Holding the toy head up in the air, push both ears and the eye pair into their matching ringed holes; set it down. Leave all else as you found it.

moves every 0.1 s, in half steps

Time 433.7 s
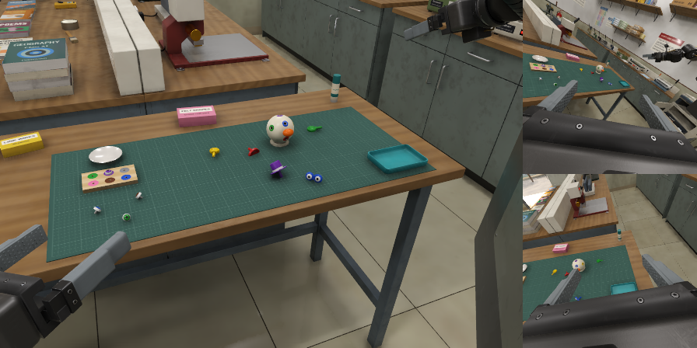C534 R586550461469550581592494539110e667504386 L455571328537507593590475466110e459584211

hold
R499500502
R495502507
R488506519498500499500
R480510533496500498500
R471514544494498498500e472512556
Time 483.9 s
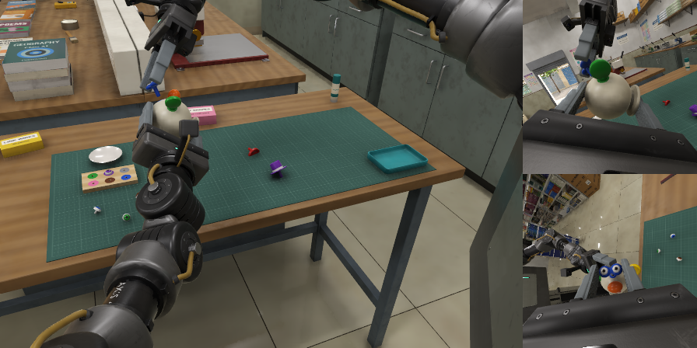C534 R453564413477562425445556562040e523512417 L461578411483486597579557522080e468574282

R504508495
R504508495
R506508496
R506508496
R506508496
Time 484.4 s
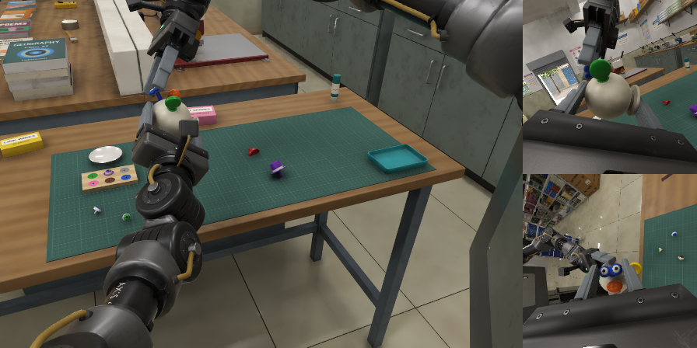C534 R454566413477562425445556563040e525513419 L461578411483486597579557522080e468574282

R504508495
R505510493
R507512494500500500500e506508507
R507512494e508508508
R507510494e504508506
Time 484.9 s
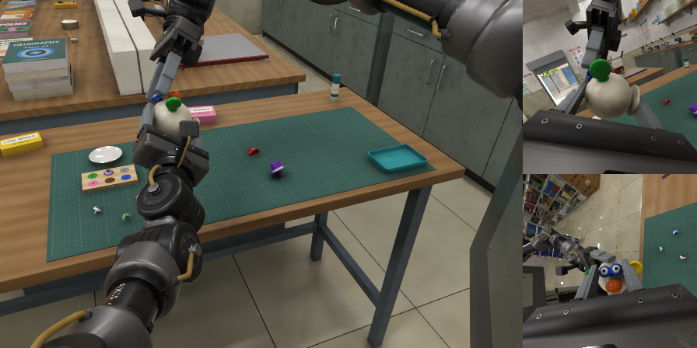C534 R455568412476562425445555563040e526515421 L462578411483486598579557522080e468574282

R505510493e505506504
R505510493e500508504
R505510493
R505510493
R504510495
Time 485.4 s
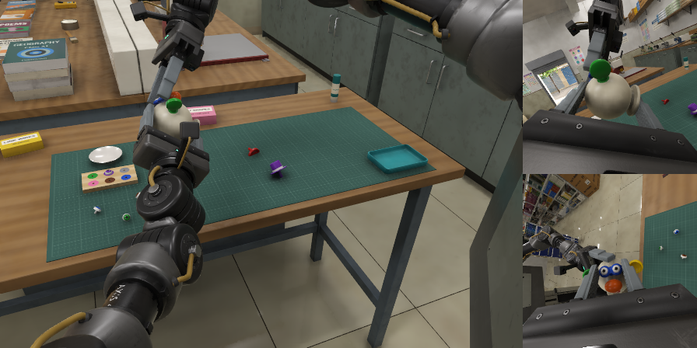C534 R456570411476562425445555563040e527516422 L462578411483487598579557522080e468574282

R505510493
R505510493
R505512493 L497490503503498499500
R505512493
R505512493
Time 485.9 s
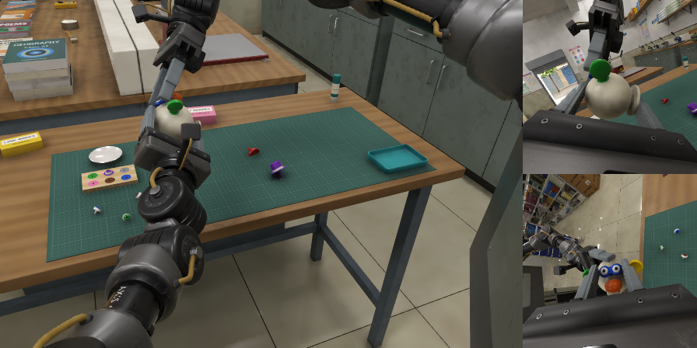C534 R457570411476561425445555563040e528517423 L462579411483487598579557522080e468575282

R500500500500500500500 L500500500500500500500
hold
R498498499
hold
R501498498
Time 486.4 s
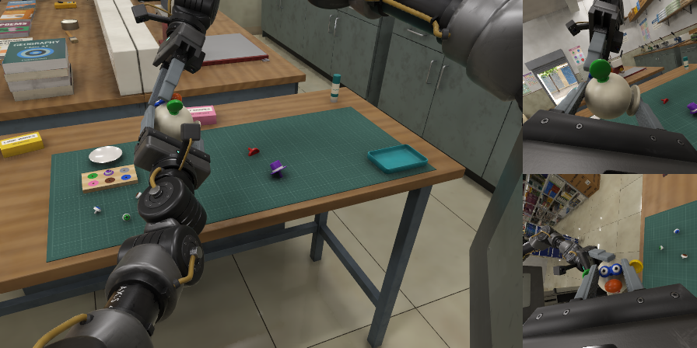C534 R456570411476561425445555563040e528517422 L462579411483487598579557522080e468575282

hold
R501500498501500498500
R498498499
R496496498
R498496499
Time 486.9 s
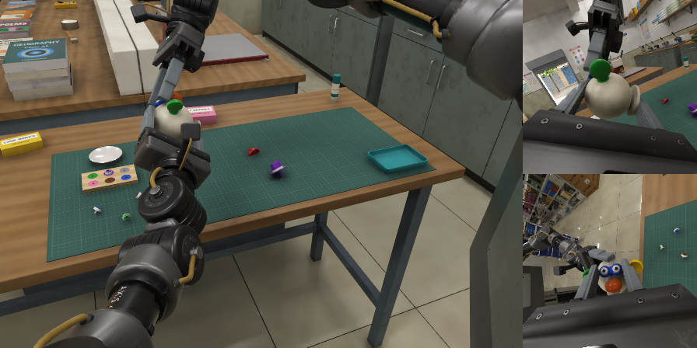C534 R456570411476562425445555563040e527516422 L462579411483487598579557522080e468575282

R500496500 L503500499
hold
hold
hold
R499498497499500502511
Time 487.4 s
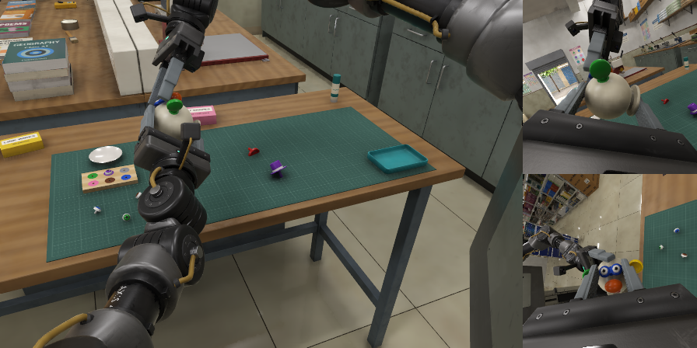C534 R456570411476562425445555563040e527516422 L462579411483487598579557522080e468575282

R501500498
R503502499500500500500
hold
hold
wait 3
R500496504
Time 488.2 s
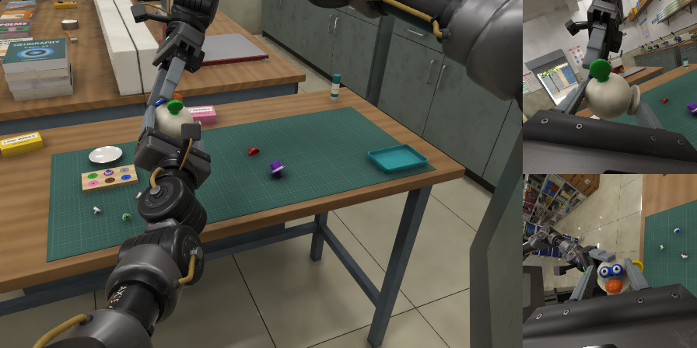C534 R456570411476562425445555563051e528516422 L462579411483487598579557522080e468575282

R501490509
R503484514
R503480519500500500540
R506476522
R505474524
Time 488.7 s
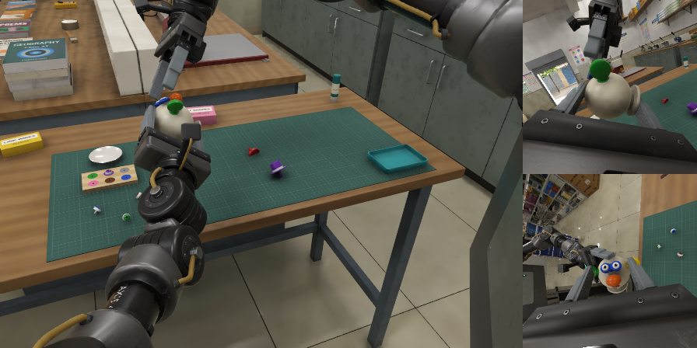C534 R457566415476562425445555563068e527513421 L462579411483487598579557522080e468575282

R506472522502498501500 L499496497498506504500
R505470519 L499492493495512507500
R506468511505496504500 L498486488492518510500
R507468503506492507500 L497484486491524511500
R508472497508490508500 L498480484488530514500
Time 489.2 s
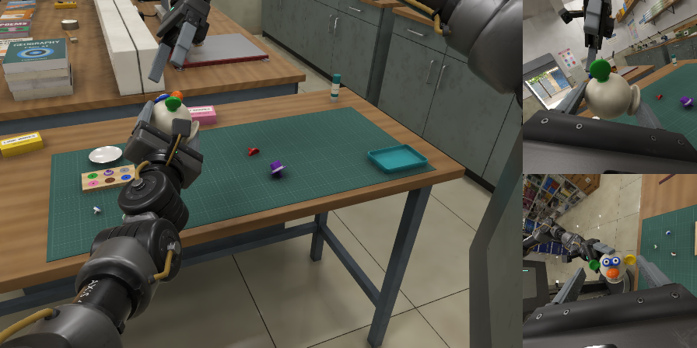C534 R459559419477563426441552562091e528507419 L462577409495491599577563510080e462569279

R508476492507492505500 L495480481487534516500
R505478489507492505500 L496478479487534516500
R505480487508492506500 L496480479487534516500
R504482484508490506500e506478496 L496480479484534517500
R505482483508492508500e507480494 L494478478484534517500
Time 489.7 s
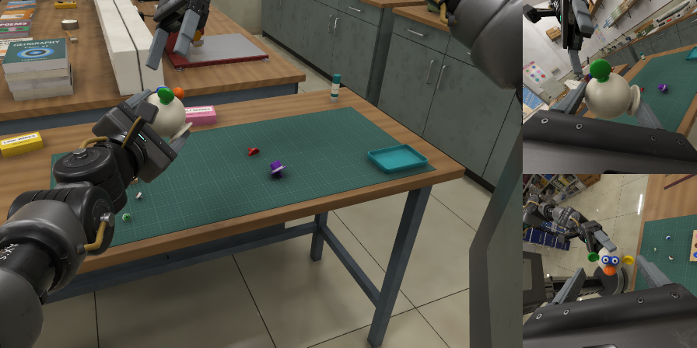C534 R460553416479567429434544561091e530501419 L461572404525504597566573480080e455553275

R503484482508492508500e508482497 L497480477484534517500
R505484483507490505500e513480501 L497480477487534516500
R506488481507490505500e511484500 L496482479487534516500
R505488478508490508500 L496482479488532514500
R502492475508492508500 L497484481488526512500
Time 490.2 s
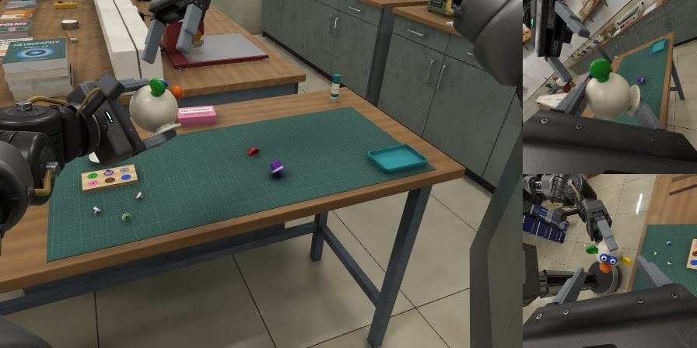C534 R461550412481570431428537558091e533497419 L460568399548520586547576456080e455540279

R501498472507492505500 L496486483491522511500
R499506471506494502500 L496490488494518510500
R496514474 L499492491495512507500
R496518479
R496518483499500502500 L501498498
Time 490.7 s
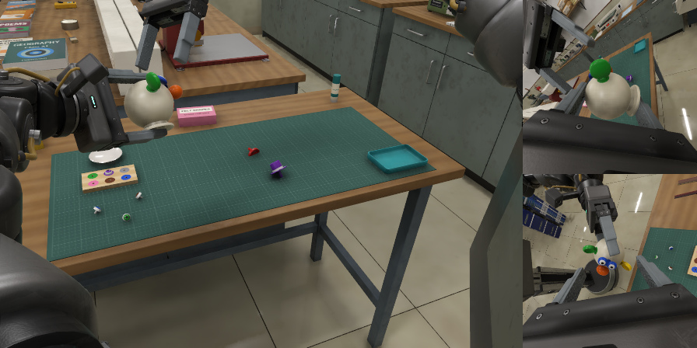C534 R460552405482573434424532556091e535498421 L459565396559529575533576445080e458535284

R497514486
R498508490
hold
hold
R501500498
hold
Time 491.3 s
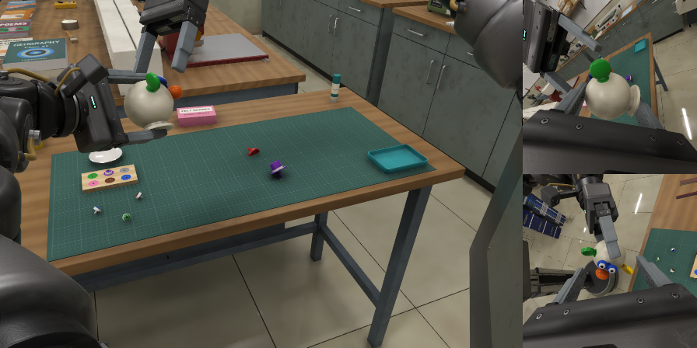C534 R460554403481572434424532556091e536500422 L459565395559529575533576444080e458535284

hold
R499508493 L500500500500502500500
R496516483501500498500
R496526474
R493530469
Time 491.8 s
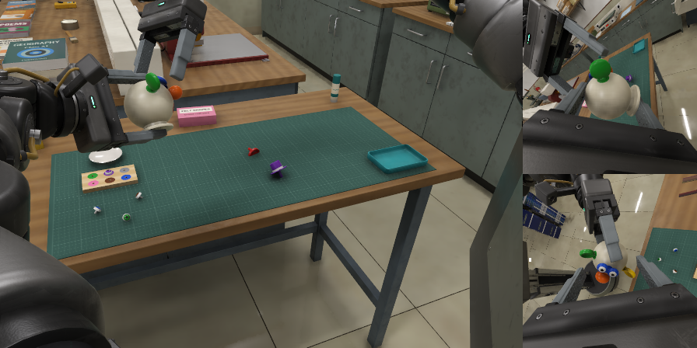C534 R459557400482573434424532556091e536503423 L459565396559530575533576444080e458536284

R493532469 L501498498
R492528473
R494524478
R497518481
R498512488
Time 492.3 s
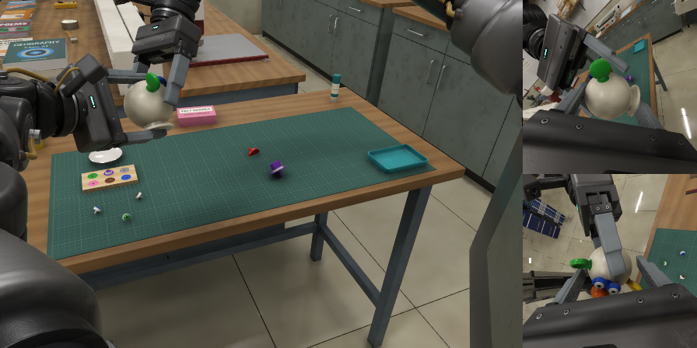C534 R458564394482573434424532556091e536508425 L459565395559529575533576444080e458536284

R499506493
hold
hold
hold
R500500500500498500460
R500500500500498500460
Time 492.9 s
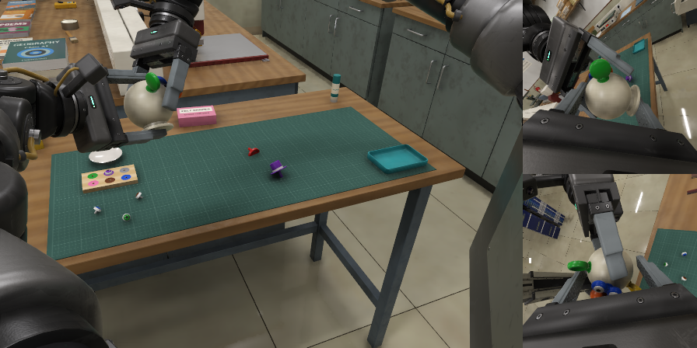C534 R457565393482573434424532556091e535509425 L459565395559529575533576444080e458536284

R501500498500500500460
R501500498500500500460
R501500498500500500490
R501500498500500500490
R501500498500500500490
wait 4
L500500500500500500516
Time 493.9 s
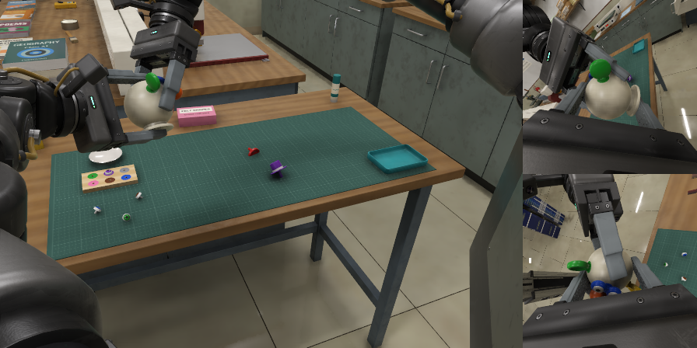C534 R457565393482573434423532556074e535509425 L459565395559530575533576444080e458536284

hold
hold
R500498500
hold
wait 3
R512504514
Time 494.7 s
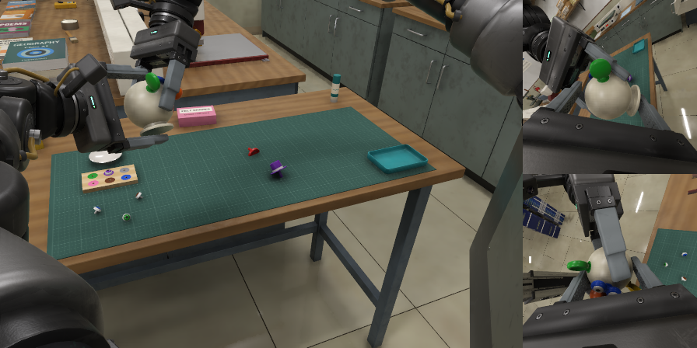C534 R457565393482573434423532556074e535509425 L459565396559530575533576444096e458536284

R524512530
R539520551501502498500
R550526566503506499500
R555532581507516499500
R556536590514524497500
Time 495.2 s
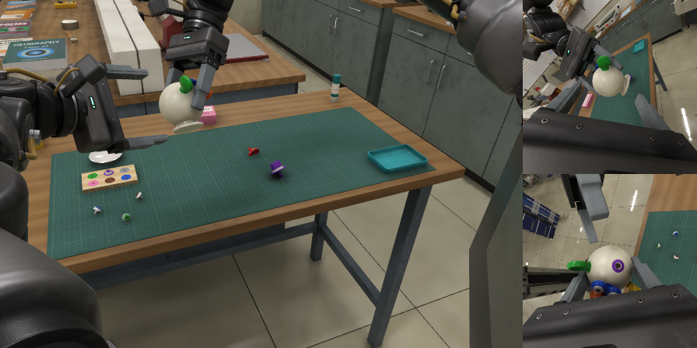C534 R468572409478575438428531562074e545511431 L459565396559530575533576444096e458536284

R549536590519530497500
R543534583521534496500
R539532579521536496500
R539532579521536496500
R540532580519536495500
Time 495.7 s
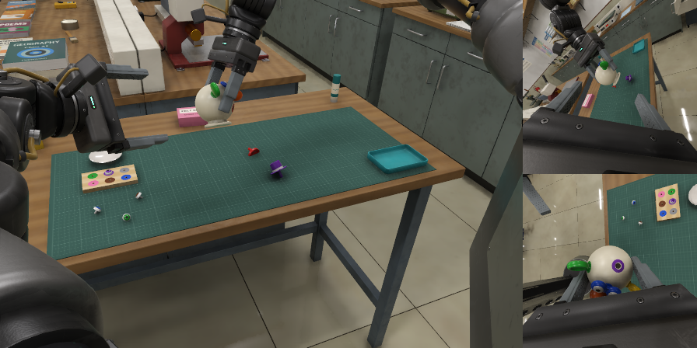C534 R479581430465585461452520585074e562515438 L459565395559530575533576444096e458536284

R542532582519536495500
R540530582520536498500
R542532582521536496500
R542530580521536496500
R542530580521536496500
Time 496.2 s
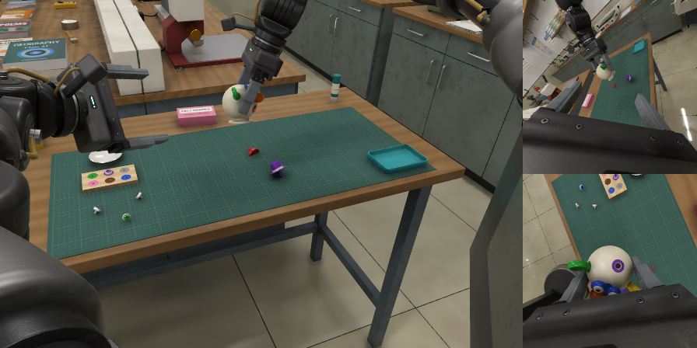C534 R490589451460591488482505598074e575519441 L459565396559530575533576444096e458536284

R542530580521536496500
R542530580521536496500
R544530581521536496500
R544530581520536498500
R545528579520536498500e514508502
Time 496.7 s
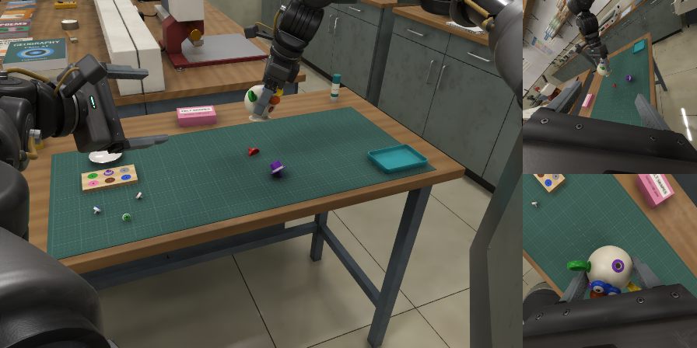C534 R500596470463592514510489599074e583523442 L459565396559530575533576444096e458536284

R546530582521536496500
R545530579521536496500
R544536577521536496500
R541554569519532497500
R533572555514524497500
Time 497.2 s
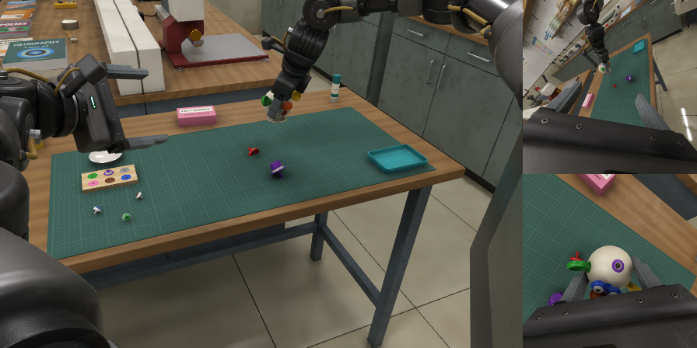C534 R511606490475588540539472588074e584527442 L459565395559530575533576444096e458536284

R519578532509514499500
R506570511
R500556500
R500540496
R500520496
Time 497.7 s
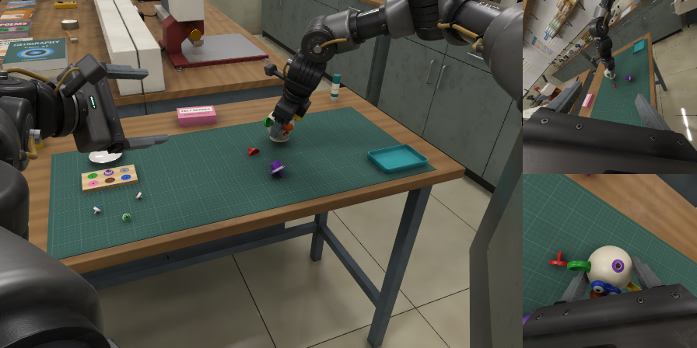C534 R514623494478587545544468584074e580534443 L459565396559530575533576444096e458536284

R501506498
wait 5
R499498497
hold
hold
R500498500
hold
hold
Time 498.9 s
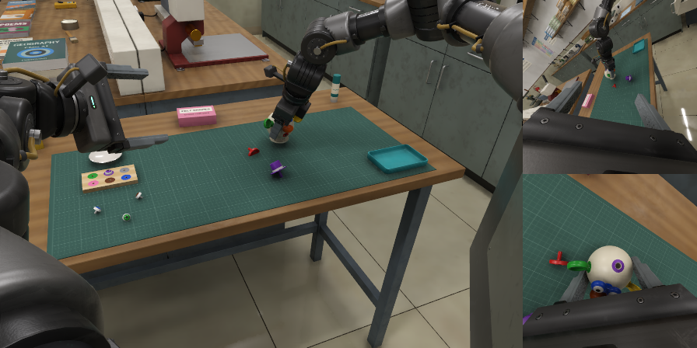C534 R513623494478587545544468584074e580534442 L459565396559530575533576444096e458536284

R500500500
R501504498501500498500
R501508498499500497500
R501510498
R500510500
R498508499
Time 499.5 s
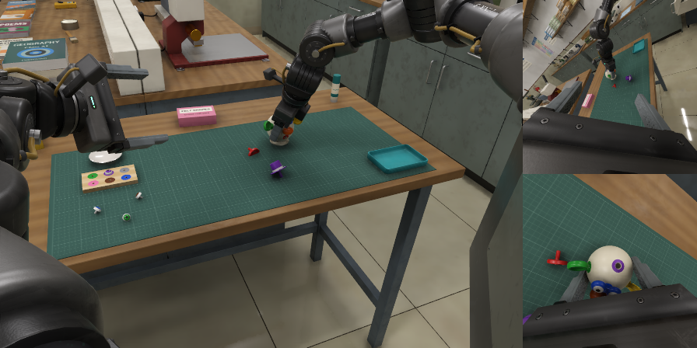C534 R513625494479587544544468584074e579535442 L459565396559530575533576444096e458536284

R501506498
R501504498
R501504498
R500504500
R500506500
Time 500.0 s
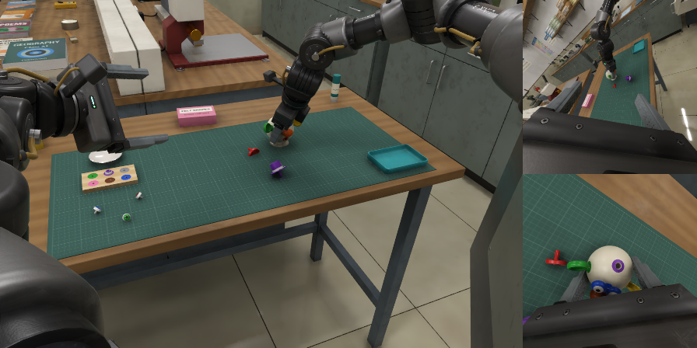C534 R513626494478587544544468584074e578535442 L459565395559530575533576444096e458536284

R500500500
hold
hold
hold
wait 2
R500500500500500500518
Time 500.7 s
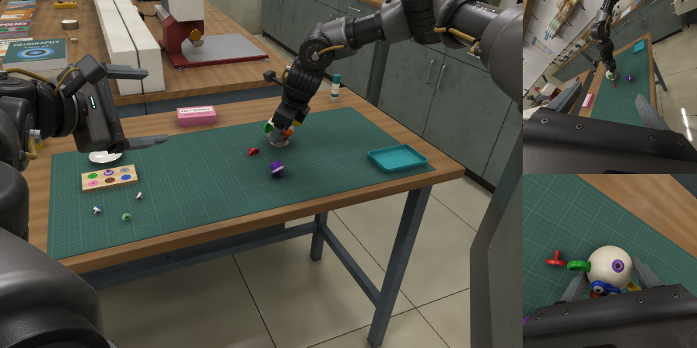C534 R513626494478587544544468584074e578535442 L459565395559530575533576444096e458536284

hold
hold
hold
R502492494
R505476487
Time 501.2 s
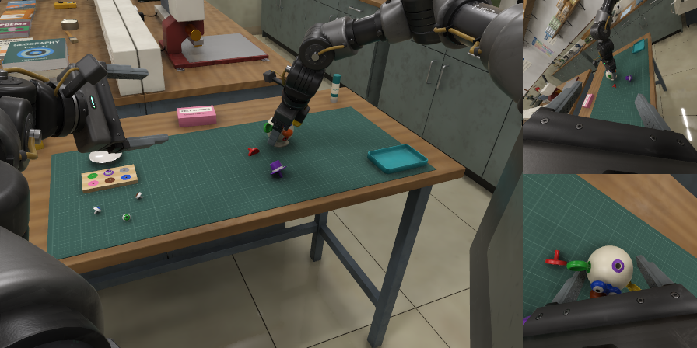C534 R514626494478587544544468584092e579535442 L459565396559530575533576444096e458536284

R509456478
R514436471
R516418468
R515406469
R513408475
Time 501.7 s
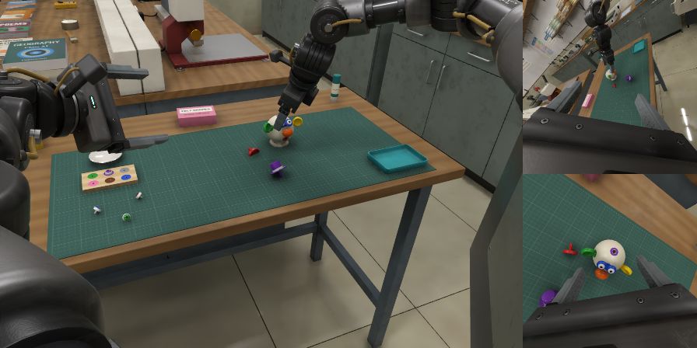C534 R517609487478587544544468584092e589530442 L459565395559530575533576444096e458536284

R510418480
R506436485
R504450491
R502468494
hold
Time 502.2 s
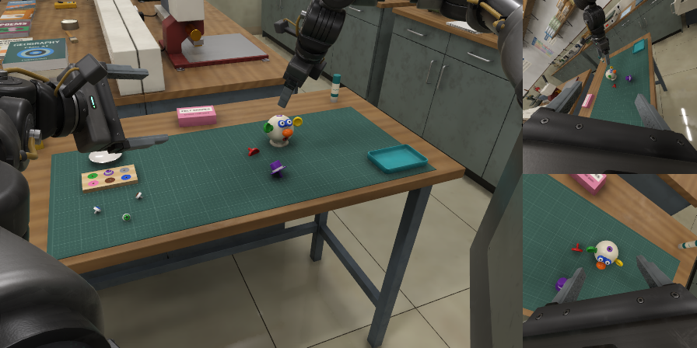C534 R519594484478587544544468584092e593526442 L459565395559530575533576444096e458536284

R501496498
hold
hold
hold
hold
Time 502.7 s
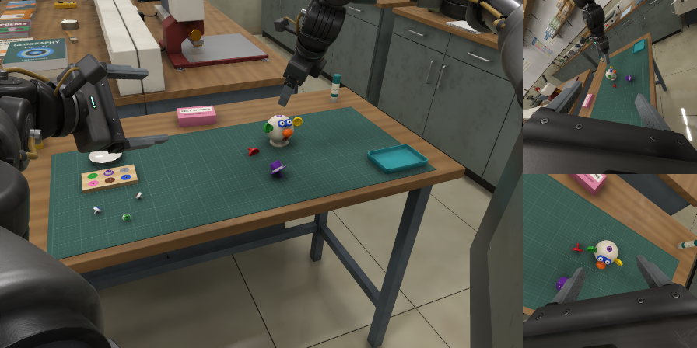C534 R519593484478587544544468584092e592526442 L459565396559530575533576444096e458536284

hold
hold
hold
hold
hold
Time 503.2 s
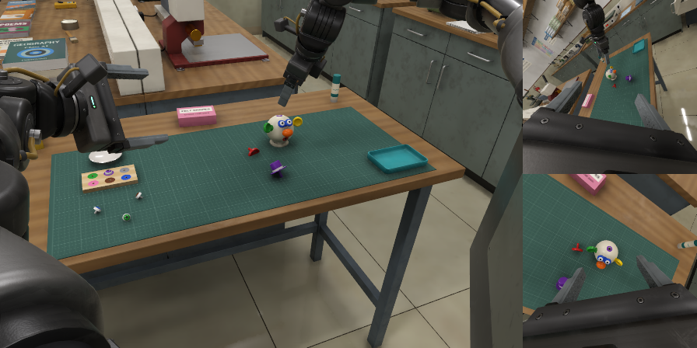C534 R519593484478587544544468584092e592526442 L459565395559530575533576444096e458536284

done
